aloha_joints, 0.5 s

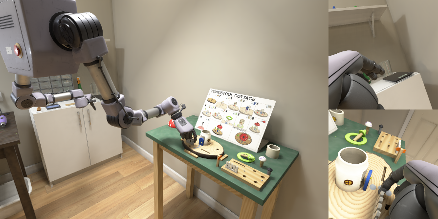R joints 13 4 72 -34 -87 120, 478 -425 53, 25 -8 -96, -39 -92 -2, 34, tips 15 13 124, 23 78 126, 5 45 63, -12 43 56, -28 40 51. L joints -10 24 100 127 44 -80, 500 453 108, 65 29 -70, -40 -66 -64, 96, tips 15 12 123, 26 -105 124, 5 -106 125, -16 -106 122, -40 -102 103. Torso joints 640. Base. Camera -332 -788 528, 79 52 -33, 55 -83 1
[-0.172, 0.414, 1.740, 2.217, 0.773, -1.405, 1.00, 0.015, 0.012, 0.123, 0.026, -0.105, 0.124, 0.005, -0.106, 0.125, -0.016, -0.106, 0.122, -0.040, -0.102, 0.103, 0.233, 0.074, 1.256, -0.600, -1.527, 2.089, 0.35, 0.015, 0.013, 0.124, 0.023, 0.078, 0.126, 0.005, 0.045, 0.063, -0.012, 0.043, 0.056, -0.028, 0.040, 0.051, 0.640, 0.000, 0.000, 0.000]

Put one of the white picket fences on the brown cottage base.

[-0.172, 0.414, 1.741, 2.218, 0.773, -1.405, 1.00, 0.015, 0.012, 0.123, 0.026, -0.105, 0.124, 0.005, -0.106, 0.125, -0.016, -0.106, 0.122, -0.040, -0.102, 0.103, 0.234, 0.073, 1.228, -0.602, -1.505, 2.105, 0.19, 0.017, 0.028, 0.122, 0.022, 0.063, 0.123, 0.005, 0.045, 0.063, -0.012, 0.043, 0.056, -0.028, 0.040, 0.051, 0.640, 0.000, 0.000, 0.000]
